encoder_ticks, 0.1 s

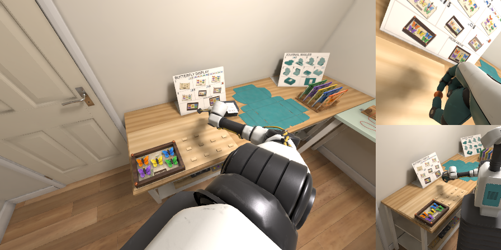R joints -16 57 89 21 -50 60, 368 -618 88, -1 -6 -100, 72 -70 4, 4, tips 18 33 106, 18 59 108, 7 45 64, -10 41 58, -22 41 52. Torso joints 439. Base. Head -46 49. Camera 45 -63 739, 46 -47 -75, -72 -70 0
1868,2697,3056,2283,1476,2734,4,18,33,106,18,59,108,7,45,64,-10,41,58,-22,41,52,439,0,0,2048,1527,2601

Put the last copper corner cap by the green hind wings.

1821,2725,3176,2281,1437,2732,0,18,35,105,19,55,106,7,45,64,-10,41,58,-21,41,52,439,0,0,2048,1527,2601
